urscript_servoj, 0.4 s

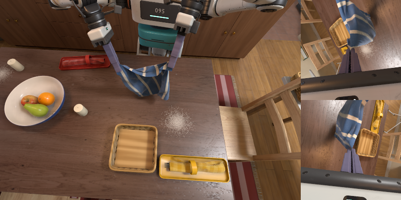R joints 111 43 -79 99 102 -82 -45, 515 -114 278, 36 36 -86, 88 17 44, 2. L joints 133 36 -95 107 100 -82 -31, 489 102 328, 56 -13 -82, -80 18 -57, 3. Torso joints 232. Base. Camera 854 82 754, -42 -7 -90, -19 98 2
servoj([1.9325, 0.7577, -1.3849, 1.7280, 1.7811, -1.4311, -0.7874]) # right
rq_move(251) # right
servoj([2.3256, 0.6341, -1.6496, 1.8588, 1.7393, -1.4307, -0.5422]) # left
rq_move(250) # left
set_torso([0.232])
set_base([0.000, 0.000, 0.0000])

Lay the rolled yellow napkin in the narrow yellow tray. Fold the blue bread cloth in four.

servoj([1.9919, 0.7332, -1.4132, 1.7522, 1.6475, -1.4487, -0.6996]) # right
rq_move(255) # right
servoj([2.3299, 0.5562, -1.7020, 1.8258, 1.6779, -1.4760, -0.3377]) # left
rq_move(243) # left
